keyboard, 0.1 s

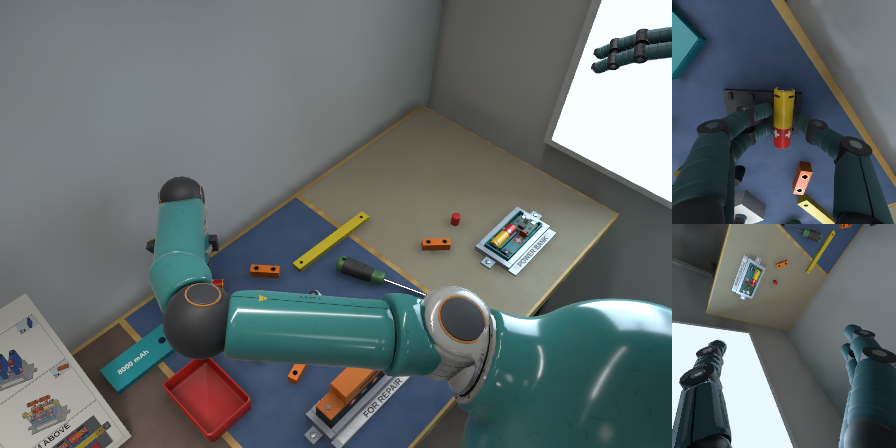R 423 475 674, -34 82 45, -90 -42 9, 126, tips 0 -75 146, 12 74 147, -12 74 147. L -255 938 669, 0 100 -1, -5 1 100, 25, tips 0 21 145, 12 -21 146, -12 -21 146. Base. Camera 1766, 0 75 66, 100 0 0

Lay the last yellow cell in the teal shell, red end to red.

L> x2 thumb 0 -5 0 index 0 4 0 middle 0 4 0
